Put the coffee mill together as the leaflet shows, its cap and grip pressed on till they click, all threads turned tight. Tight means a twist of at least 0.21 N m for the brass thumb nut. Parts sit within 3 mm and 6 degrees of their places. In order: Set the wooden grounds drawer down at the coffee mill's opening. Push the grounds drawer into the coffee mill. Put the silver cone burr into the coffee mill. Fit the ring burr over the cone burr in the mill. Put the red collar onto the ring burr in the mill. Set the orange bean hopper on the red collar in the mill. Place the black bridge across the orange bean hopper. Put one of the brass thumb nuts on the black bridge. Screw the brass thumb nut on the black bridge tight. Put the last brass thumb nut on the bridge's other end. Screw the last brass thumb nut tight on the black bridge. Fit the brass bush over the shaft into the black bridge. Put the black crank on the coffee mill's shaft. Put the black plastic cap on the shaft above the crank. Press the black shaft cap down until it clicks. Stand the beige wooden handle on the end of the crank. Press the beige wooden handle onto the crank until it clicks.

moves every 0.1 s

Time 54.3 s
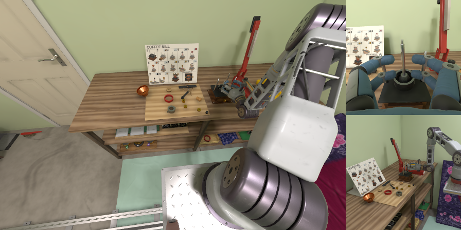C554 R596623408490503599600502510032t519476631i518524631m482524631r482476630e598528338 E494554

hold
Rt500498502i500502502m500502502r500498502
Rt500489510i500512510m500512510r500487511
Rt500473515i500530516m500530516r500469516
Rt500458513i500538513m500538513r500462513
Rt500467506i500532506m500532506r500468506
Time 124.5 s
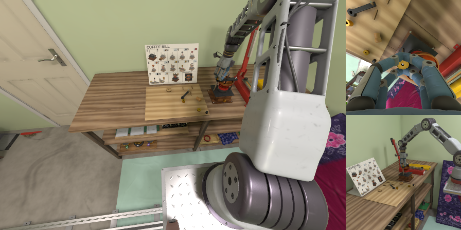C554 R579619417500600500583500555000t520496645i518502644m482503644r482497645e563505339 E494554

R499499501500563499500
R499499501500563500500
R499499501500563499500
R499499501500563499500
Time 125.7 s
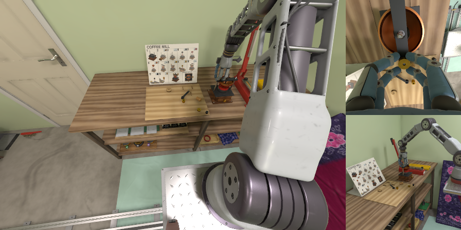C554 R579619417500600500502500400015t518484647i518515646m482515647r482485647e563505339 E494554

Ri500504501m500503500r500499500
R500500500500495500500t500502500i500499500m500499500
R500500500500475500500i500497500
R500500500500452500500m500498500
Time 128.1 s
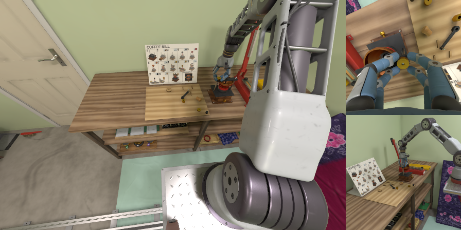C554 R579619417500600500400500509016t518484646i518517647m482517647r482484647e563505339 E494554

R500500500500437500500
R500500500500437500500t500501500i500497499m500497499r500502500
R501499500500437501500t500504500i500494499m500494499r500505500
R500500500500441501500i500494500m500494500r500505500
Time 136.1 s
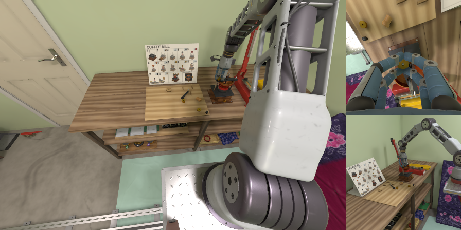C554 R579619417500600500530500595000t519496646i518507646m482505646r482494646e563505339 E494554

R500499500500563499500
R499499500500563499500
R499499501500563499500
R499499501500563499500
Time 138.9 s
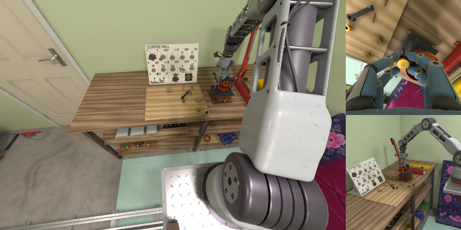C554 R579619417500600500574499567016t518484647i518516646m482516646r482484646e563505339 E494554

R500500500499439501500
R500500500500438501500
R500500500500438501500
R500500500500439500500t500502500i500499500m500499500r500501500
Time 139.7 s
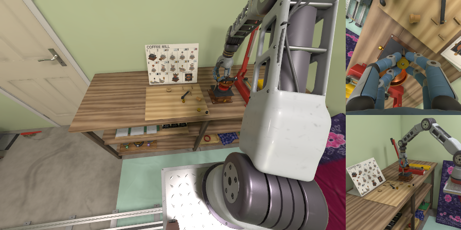C554 R579619417500600500430500571006t519490647i518512647m482512647r482488647e563505339 E494554

R500500500500521499500t500505500i500495500m500495500r500505500
R500500501500546499500t500505500i500495500m500495500r500505500
R500500500500559500500t500503500i500499500m500497500
R500500500500561500500t500507496i500491495m500491495r500509495
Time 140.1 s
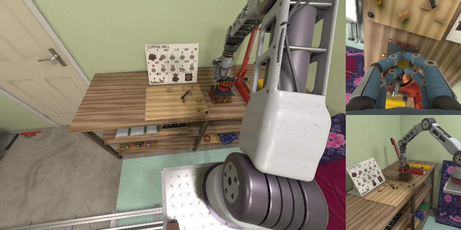C554 R579619417500600500474500596000t519492648i518508647m482508647r482492647e563505339 E494554

R500500500500561499500t500513492i500483490m500482490r500518490
R500500501500562499500t499517490i500477487m500477486r500523486
R500499500501562499500
R500499500501562499500t499515492m500478488
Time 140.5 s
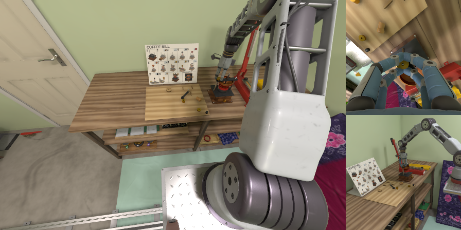C554 R579619417500600500557500582000t519497644i518504645m482505645r482495645e563505339 E494554

R499499500500561500500r500521488
R499499500500561500500
R499499501500561499500
R499499501500562499500
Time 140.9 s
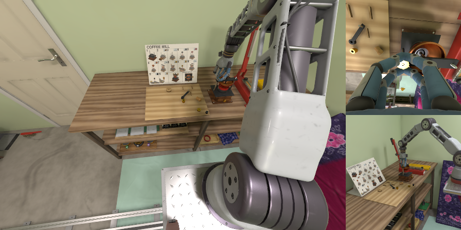C554 R579619416500600500598500520000t519498644i518504645m482505645r482495645e563506339 E494554

R499499501501562499500
R499499501501561499500
R499499501500561499500
R500499501500562500500t499511494m500479488
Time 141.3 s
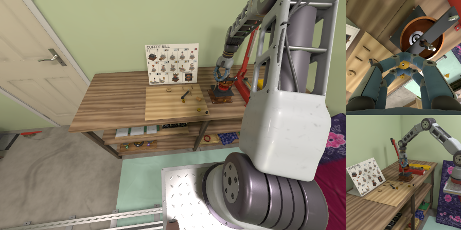C554 R579619416500600500571499430000t519498644i518504645m482506645r482495645e563505339 E494554

R500499501501562500500t499503497i500490493m500488493r500511493
R500499501501557499500t499487501i500508499m500507499r500493499
R500499502500537499500t499476503i500521502m500519501r500480502
R500498502500515500500t499475503i500525503m500520502r500477502
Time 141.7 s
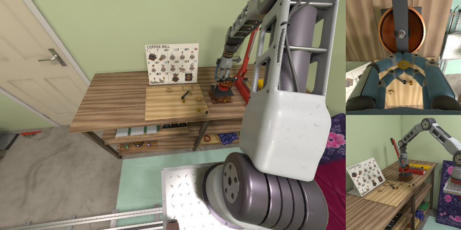C554 R579619417500600500504500400008t519486645i518510644m482512645r482489644e563505339 E494554

Ri500523502m500518501r500480502
Rt500495500i500509501m500508501r500492501
R499500499500498500500i500501500m500502500r500498500
R498500499500487500500t500501500r500501500
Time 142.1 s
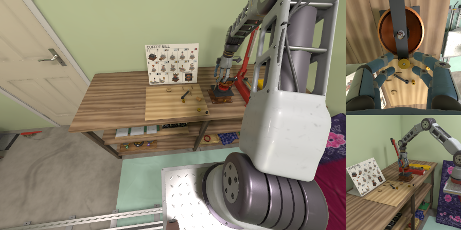C554 R579619417500600500502500400042t518472646i518530646m482528647r482472647e563505339 E494554

R496500498500475500500i500498500
R495501497500469500500m500499500
R495500497500468500500
R496500496500468500500
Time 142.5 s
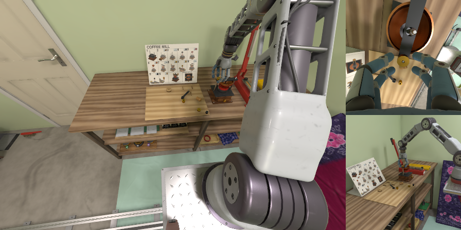C554 R577619416500600500541500409039t518473647i518527646m482527646r482472647e562504338 E494554

R497500495500468500500
R498500494500469501500
R499501494499467501500
R503500494500457500500
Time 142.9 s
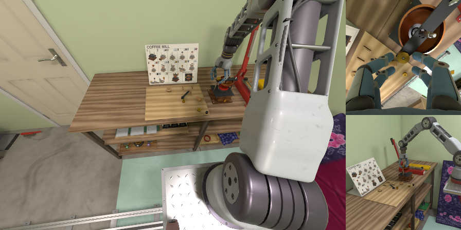C554 R576619413500600500577500436039t518473647i518527646m482527646r482472647e562503337 E494554

R506500496500446500500
R509499498500440501500
R509501500499442501500
R507500500500461500500
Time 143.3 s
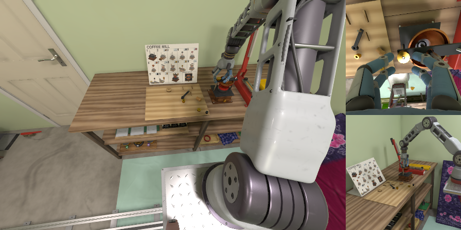C554 R579619412500600500599500511039t518473647i518527646m482527646r482472647e563503337 E494554

R503500500500481500500t500502500i500499500m500498500r500502500
Rt500505500i500495500m500495500r500505500
Rr500505500
Rt500505500i500495500m500495500r500505500
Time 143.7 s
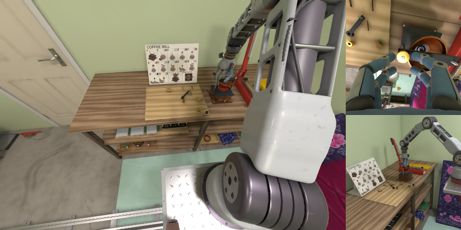C554 R580619412500600500596500527031t518477646i518524646m482523646r482476647e564503337 E494554

Rt500505500i500495500m500495500r500505500
Rt500505500i500495500m500495500r500505500
Rt500499500i500495500m500495500r500505500
Rt500499500i500501500m500495500r500505500
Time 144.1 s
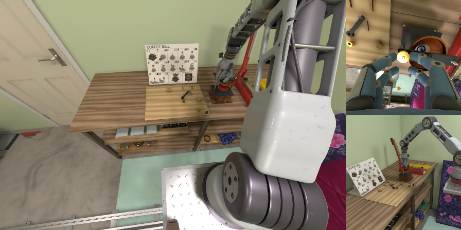C554 R580619412500600500596500527025t518480647i518520647m482518647r482482647e564503337 E494554

Ri500501500m500495500r500505500
Rm500495500r500505500
Rm500495500r500505500
Rm500495500r500505500
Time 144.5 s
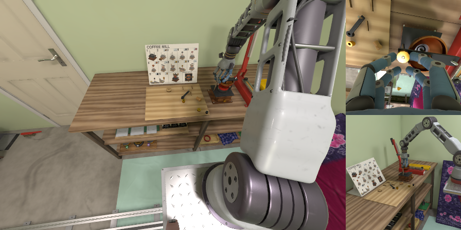C554 R580619412500600500596500527027t518479647i518521647m482512647r482488647e564503337 E494554

Rm500495500r500505500
Rm500495500r500505500
Rm500495500r500505500
Rt500517493i500476490m500479488r500522488
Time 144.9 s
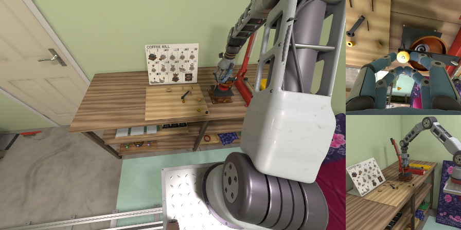C554 R580619412500600500596500527027t518479647i518521647m482507647r482492647e564503337 E494554

Rt500533483i500455473m500460469r500540469
Rt500542472i500446455m500451449r500549449
Ri500447456m500452451r500548451
Ri500447457m500452452r500548452
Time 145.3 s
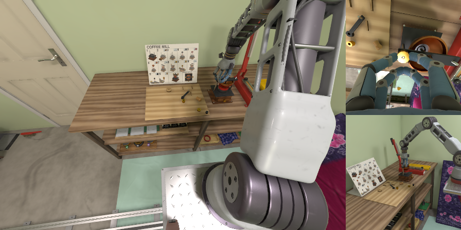C554 R580619412500600500596500527020t518483645i518518646m482504645r482496645e564503337 E494554

Rt500540474m500453453
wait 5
R501498500
hold
hold
R499498500500509500500
R498498500501518500500
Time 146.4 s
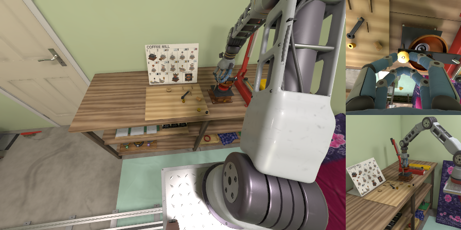C554 R580619412500600499598500519020t518482645i518518646m482504645r482496645e563503337 E494554

R497499500501523500500
R497498500500523500500
R497498500500523500500
R497499500500523500500
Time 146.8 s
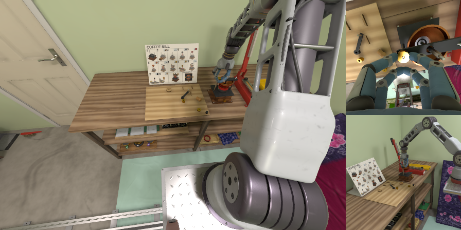C554 R578619412500600500599500487020t518482645i518518646m482504645r482496645e563502337 E494554

R497498501501523500500
R497498501501522499500
R498498500500514499500
hold
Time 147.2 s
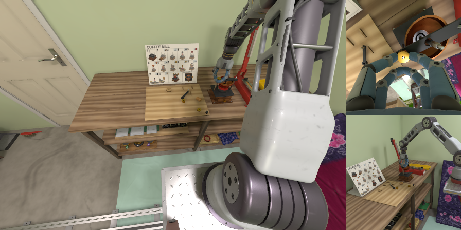C554 R577619412500600499593499463020t518483645i518518646m482504645r482496645e562502337 E494554

hold
R499498501501510500500
R497499501501521500500
R497498502501526500500
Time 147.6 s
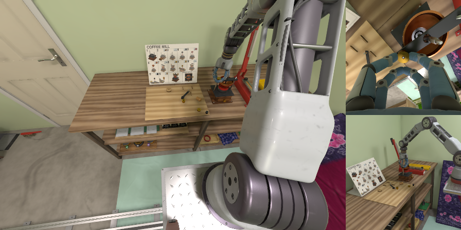C554 R576619413500600500585500447020t518483645i518518646m482504645r482496645e562502337 E494554

R497498502500526500500
R497498503500525500500
R497498503500525499500
R497498503500526499500
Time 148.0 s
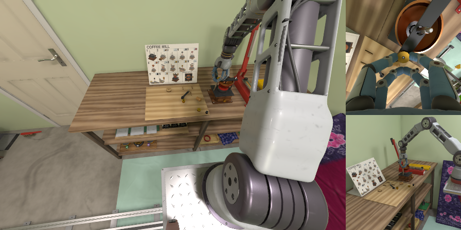C554 R575619414500600500561500420020t518483645i518518646m482504645r482496645e561503337 E494554

R498498503500525499500
R498498502501516500500
hold
hold
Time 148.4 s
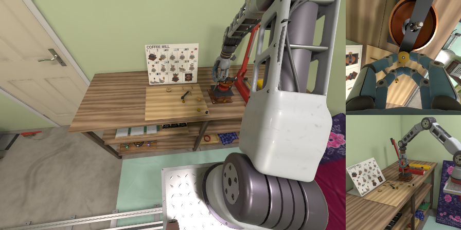C554 R575619415500600500545500411020t517483645i518519646m482504645r482496645e561503338 E494554

hold
R499498501500507500500
R499498502500514499500
R499498503500518499500
